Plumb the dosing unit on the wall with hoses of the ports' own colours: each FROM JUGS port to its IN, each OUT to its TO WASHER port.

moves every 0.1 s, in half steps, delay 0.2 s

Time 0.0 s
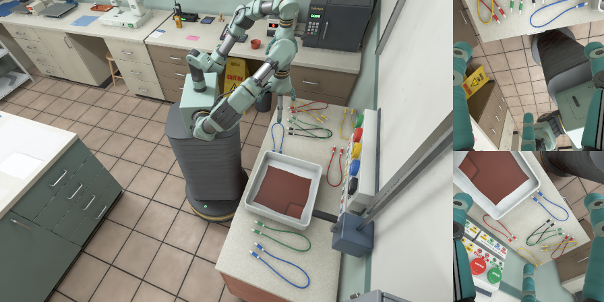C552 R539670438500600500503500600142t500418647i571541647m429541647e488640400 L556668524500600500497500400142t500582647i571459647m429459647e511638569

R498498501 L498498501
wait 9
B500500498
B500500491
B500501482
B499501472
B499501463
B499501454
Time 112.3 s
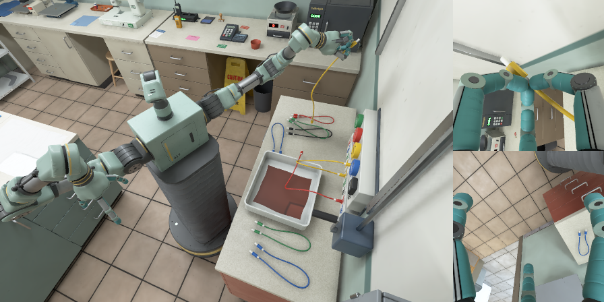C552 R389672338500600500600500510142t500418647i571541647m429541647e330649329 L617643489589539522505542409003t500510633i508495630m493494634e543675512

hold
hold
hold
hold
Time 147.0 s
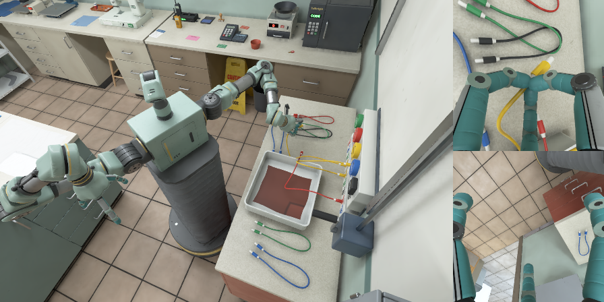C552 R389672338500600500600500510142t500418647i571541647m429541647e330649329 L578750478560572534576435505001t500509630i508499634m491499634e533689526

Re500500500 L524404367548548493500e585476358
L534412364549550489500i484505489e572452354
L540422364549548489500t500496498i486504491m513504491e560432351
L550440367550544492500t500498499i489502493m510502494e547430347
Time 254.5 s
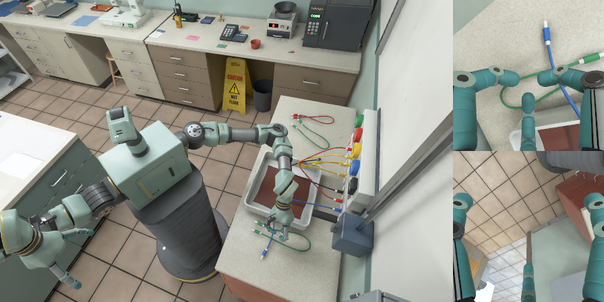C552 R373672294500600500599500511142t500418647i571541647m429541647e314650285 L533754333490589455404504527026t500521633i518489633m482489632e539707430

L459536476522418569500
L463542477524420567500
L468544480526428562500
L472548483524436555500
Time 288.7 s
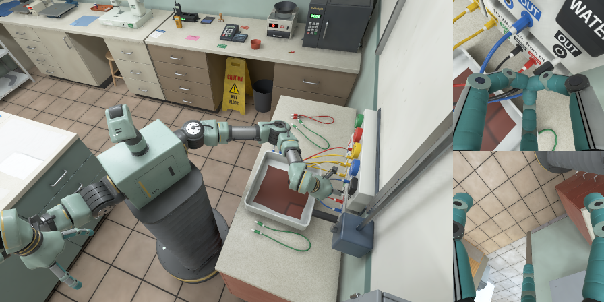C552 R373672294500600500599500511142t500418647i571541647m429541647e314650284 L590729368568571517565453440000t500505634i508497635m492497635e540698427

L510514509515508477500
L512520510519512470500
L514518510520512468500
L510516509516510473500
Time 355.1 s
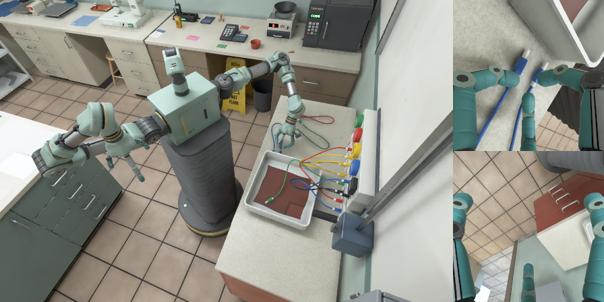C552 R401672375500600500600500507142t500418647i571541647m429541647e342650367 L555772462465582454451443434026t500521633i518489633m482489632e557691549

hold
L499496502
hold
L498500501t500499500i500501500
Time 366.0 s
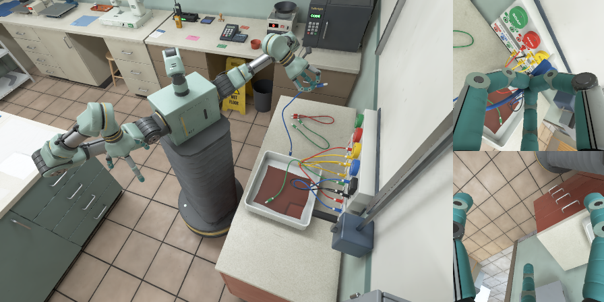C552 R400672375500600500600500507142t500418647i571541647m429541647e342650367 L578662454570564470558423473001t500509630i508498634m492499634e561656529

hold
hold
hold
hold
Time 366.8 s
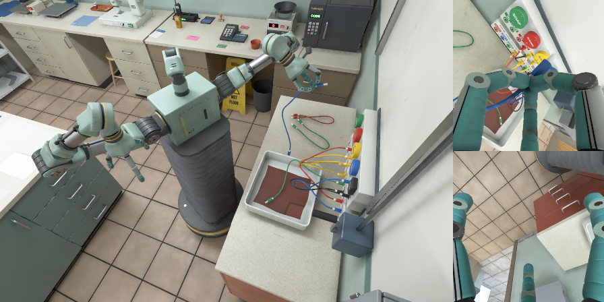C552 R401672375500600500600500507142t500418647i571541647m429541647e342650367 L578662454570564470558423473001t500509630i508498634m492499634e561656529

hold
hold
hold
hold
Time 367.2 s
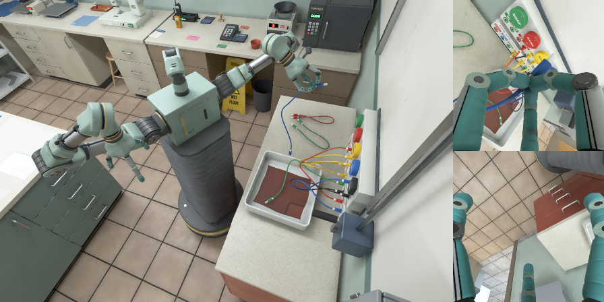C552 R401672375500600500600500507142t500418647i571541647m429541647e342650367 L578662454570564470558423473001t500509630i508498634m492499634e561656529

hold
hold
hold
hold
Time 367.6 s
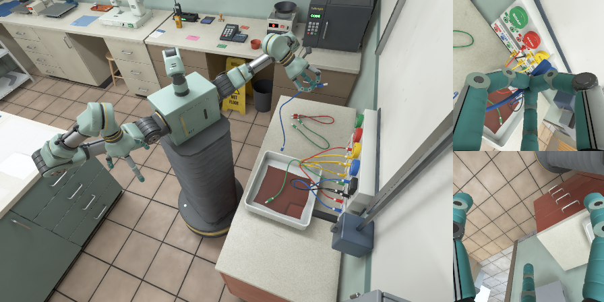C552 R401672375500600500600500507142t500418647i571541647m429541647e342650367 L578662454570564470558423473001t500509630i508498634m492499634e561656529

hold
hold
hold
hold
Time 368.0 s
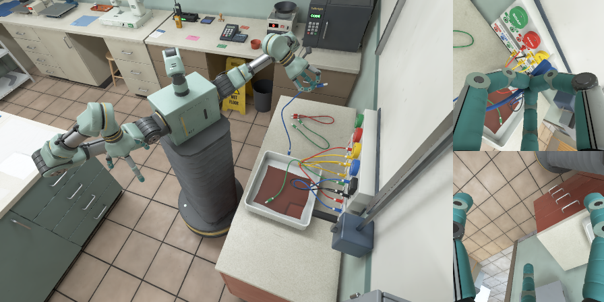C552 R401672375500600500600500507142t500418647i571541647m429541647e342650367 L578662454570564470558423473001t500509630i508498634m492499634e561656529

hold
hold
hold
hold
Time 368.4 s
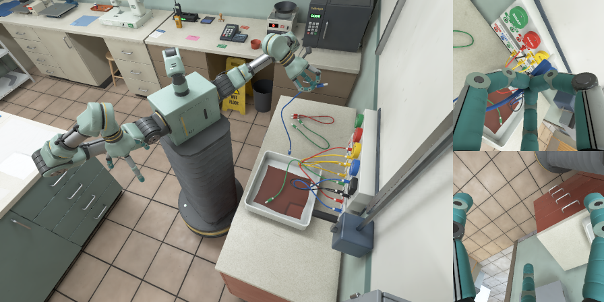C552 R401672375500600500600500507142t500418647i571541647m429541647e342650367 L578662454570564470558423473001t500509630i508498634m492499634e561656529

hold
hold
hold
hold
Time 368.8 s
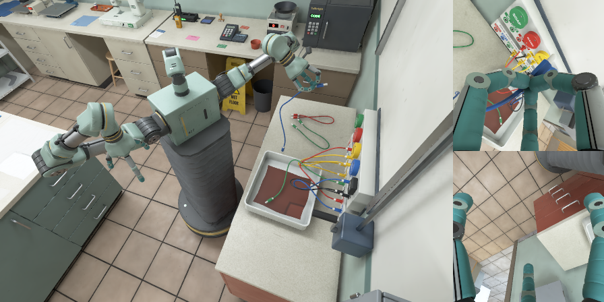C552 R401672375500600500600500507142t500418647i571541647m429541647e342650367 L578662454570564470558423473001t500509630i508498634m492499634e561656529

hold
hold
hold
hold
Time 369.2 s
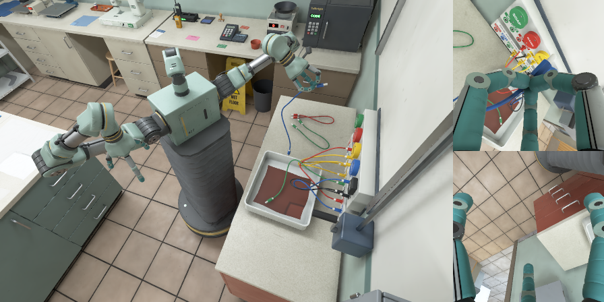C552 R401672375500600500600500507142t500418647i571541647m429541647e342650367 L578662454570564470558423473001t500509630i508498634m492499634e561656529

hold
hold
hold
hold
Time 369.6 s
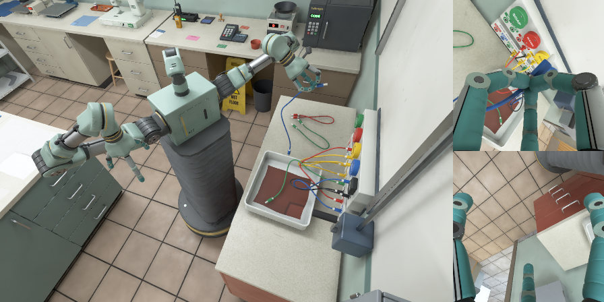C552 R401672375500600500600500507142t500418647i571541647m429541647e342650367 L578662454570564470558423473001t500509630i508498634m492499634e561656529

hold
hold
hold
hold
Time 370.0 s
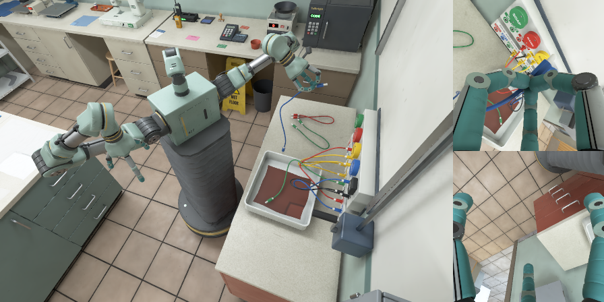C552 R401672375500600500600500507142t500418647i571541647m429541647e342650367 L578662454570564470558423473001t500509630i508498634m492499634e561656529

hold
hold
hold
hold
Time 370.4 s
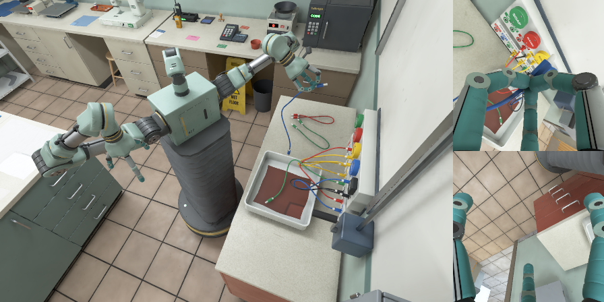C552 R401672375500600500600500507142t500418647i571541647m429541647e342650367 L578662454570564470558423473001t500509630i508498634m492499634e561656529

hold
hold
hold
hold
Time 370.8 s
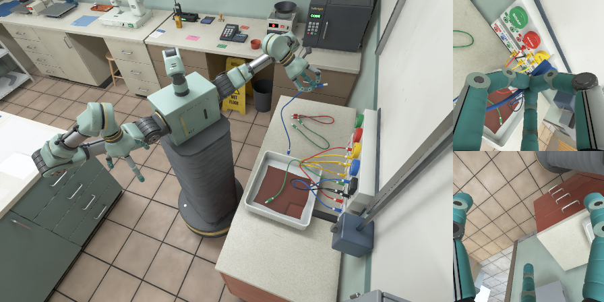C552 R401672375500600500600500507142t500418647i571541647m429541647e342650367 L578662454570564470558423473001t500509630i508498634m492499634e561656529

hold
hold
hold
hold
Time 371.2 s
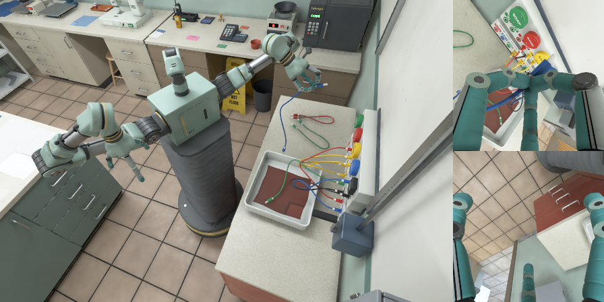C552 R401672375500600500600500507142t500418647i571541647m429541647e342650367 L578662454570564470558423473001t500509630i508498634m492499634e561656529

hold
hold
hold
hold
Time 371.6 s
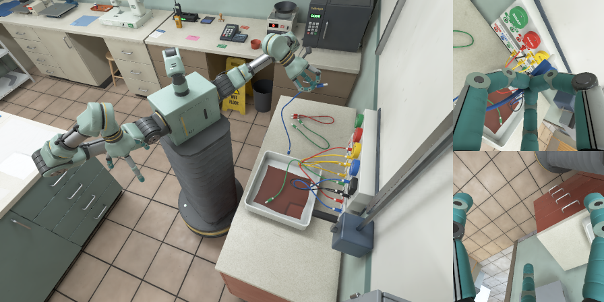C552 R401672375500600500600500507142t500418647i571541647m429541647e342650367 L578662454570564470558423473001t500509630i508498634m492499634e561656529

hold
hold
hold
hold
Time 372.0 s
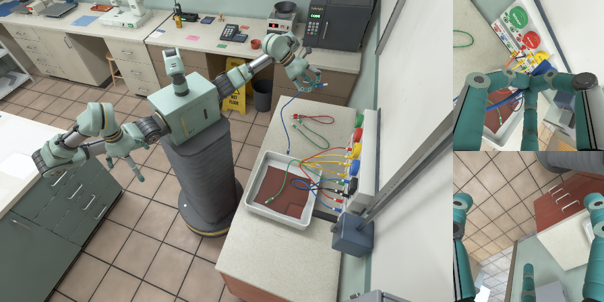C552 R401672375500600500600500507142t500418647i571541647m429541647e342650367 L578662454570564470558423473001t500509630i508498634m492499634e561656529

hold
hold
hold
hold
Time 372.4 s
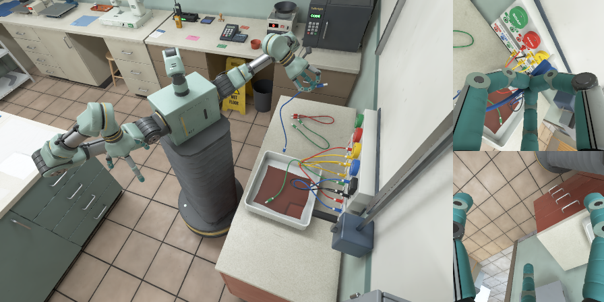C552 R401672375500600500600500507142t500418647i571541647m429541647e342650367 L578662454570564470558423473001t500509630i508498634m492499634e561656529

hold
hold
hold
hold
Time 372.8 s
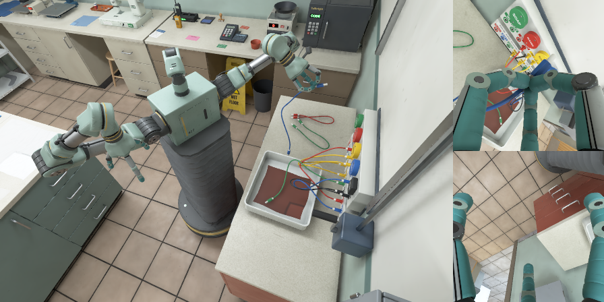C552 R401672375500600500600500507142t500418647i571541647m429541647e342650367 L578662454570564470558423473001t500509630i508498634m492499634e561656529

hold
hold
hold
hold
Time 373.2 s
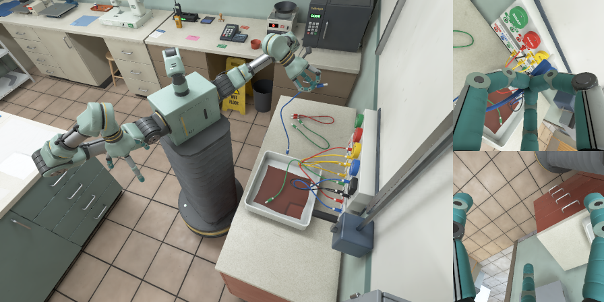C552 R401672375500600500600500507142t500418647i571541647m429541647e342650367 L578662454570564470558423473001t500509630i508498634m492499634e561656529

hold
hold
hold
hold
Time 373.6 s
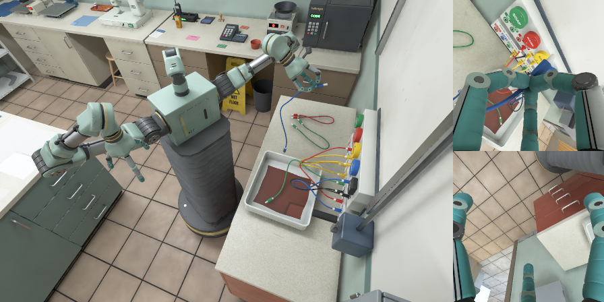C552 R401672375500600500600500507142t500418647i571541647m429541647e342650367 L578662454570564470558423473001t500509630i508498634m492499634e561656529

hold
hold
hold
hold
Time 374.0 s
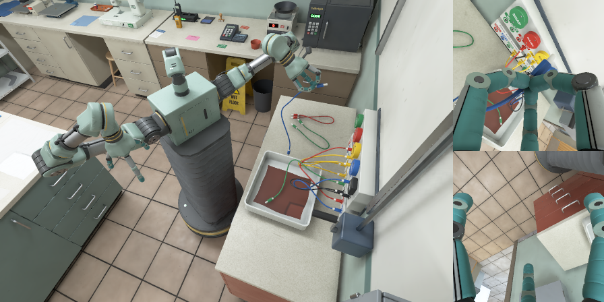C552 R401672375500600500600500507142t500418647i571541647m429541647e342650367 L578662454570564470558423473001t500509630i508498634m492499634e561656529

hold
hold
hold
hold
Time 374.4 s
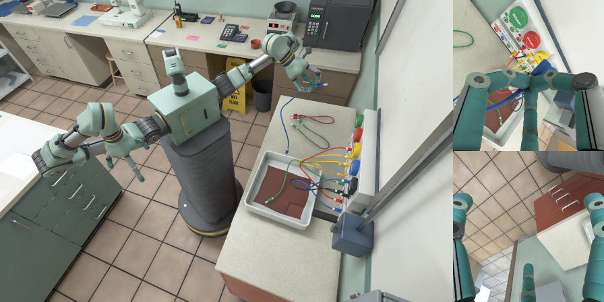C552 R401672375500600500600500507142t500418647i571541647m429541647e342650367 L578662454570564470558423473001t500509630i508498634m492499634e561656529

hold
hold
hold
hold
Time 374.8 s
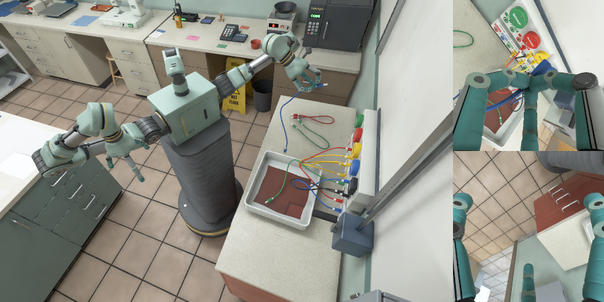C552 R401672375500600500600500507142t500418647i571541647m429541647e342650367 L578662454570564470558423473001t500509630i508498634m492499634e561656529

hold
hold
hold
hold
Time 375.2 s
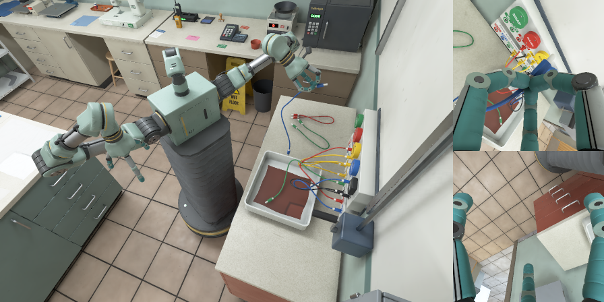C552 R401672375500600500600500507142t500418647i571541647m429541647e342650367 L578662454570564470558423473001t500509630i508498634m492499634e561656529

hold
hold
hold
hold
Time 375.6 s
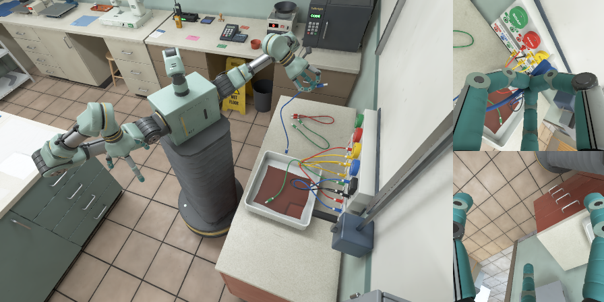C552 R401672375500600500600500507142t500418647i571541647m429541647e342650367 L578662454570564470558423473001t500509630i508498634m492499634e561656529

hold
hold
hold
L496502513500502500500
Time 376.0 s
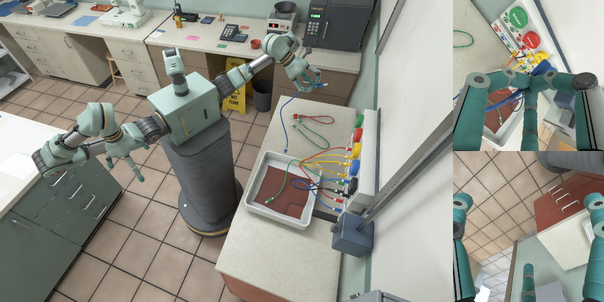C552 R401672375500600500600500507142t500418647i571541647m429541647e342650367 L578662454570564470558423473001t500509630i508498634m492499634e561656529

L495506526500506500500
L490514547501514502500
L486522569503522505500
L482532597504530507500
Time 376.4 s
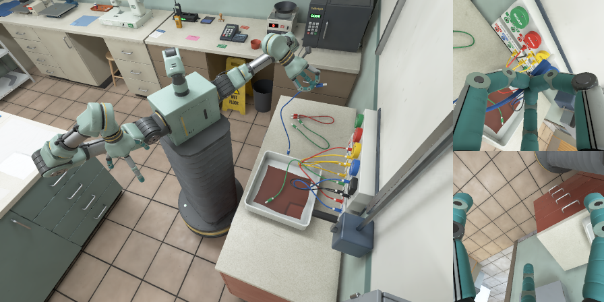C552 R400672375500600500600500507142t500418647i571541647m429541647e342650367 L578662456570564469558423472001t500509630i508498634m492499634e561657530

L478542617504534509500
L481552628505534510500
L488564628507530510500
L499576610507514512500
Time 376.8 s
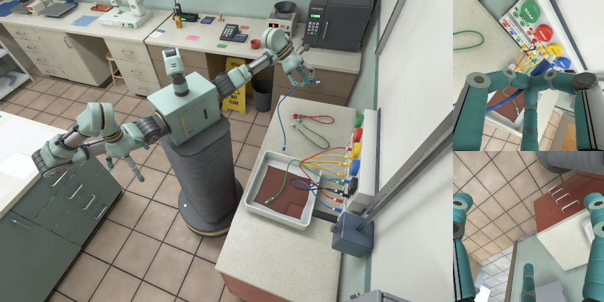C552 R400672375500600500600500507142t500418647i571541647m429541647e342650367 L575668470561568459555426461001t500510630i508498634m492499634e559669543

L515588586507496512500
L535600552506470514500t500495497
L552612522506448514500t500497499i489503492m512503492e483536516
L569622491507424510500t500499500i491502495m510502495e509504492
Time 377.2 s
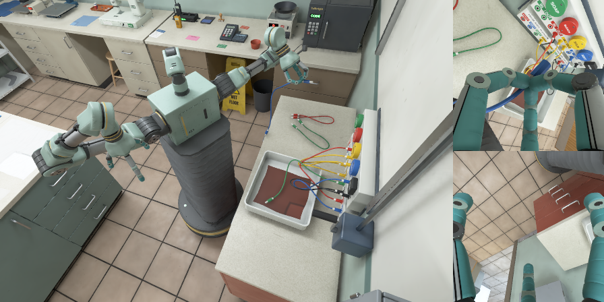C552 R401672375500600500600500507142t500418647i571541647m429541647e342650367 L575681487554573457557431455001t500510630i508498634m492499634e551688558

L580630469507412506500i491502494m510502494
L583632451504412499500t500498499i489503493m512503493
L582632441504424495500t500497498i488504491m513504491
L575630428500446494500t500496497i487505490m514504490
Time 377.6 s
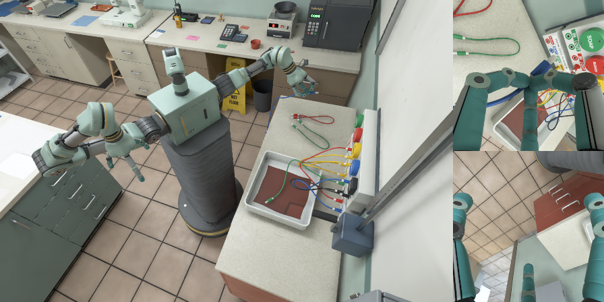C552 R401672375500600500600500507142t500418647i571541647m429541647e342650367 L587701487561578483575437480002t500510631i509498635m492499634e550691558

L568626418499468496500t500495497i486505489m515505489
L559622405498496499500i485506488m516506488
L554618395497520503500
L553614389498540506500
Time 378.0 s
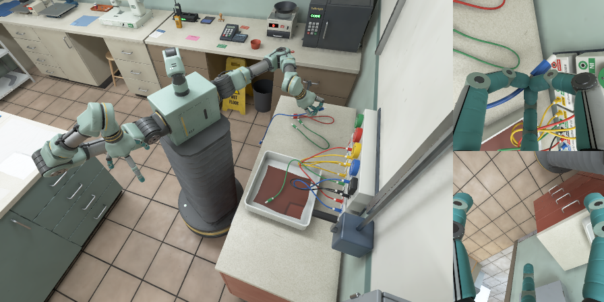C552 R401672375500600500600500507142t500418647i571541647m429541647e342650367 L599722476565576503576435502001t500509631i508498635m492499634e559683546

L557608390498552506500e528508441
L563598400498554506500e524506440
L565588413499550504500e522510446
L564572431499540502500
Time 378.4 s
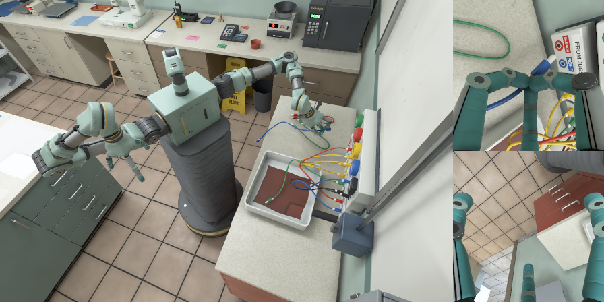C552 R401672375500600500600500507142t500418647i571541647m429541647e342650367 L608741459561578491577438487001t500510631i508498635m492499634e565683534

L561556449498532501500
L550536465498522501500
L537522480498514499500
L522508490t500494496
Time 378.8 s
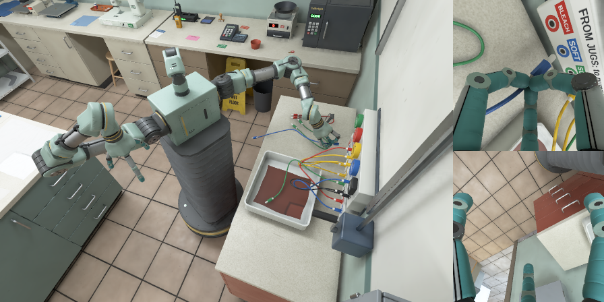C552 R401672375500600500600500507142t500418647i571541647m429541647e342650367 L618753448556580479574440470001t500510631i508498635m492499634e568685526

Lt500497498i488504491m513504491
L502498499
hold
hold
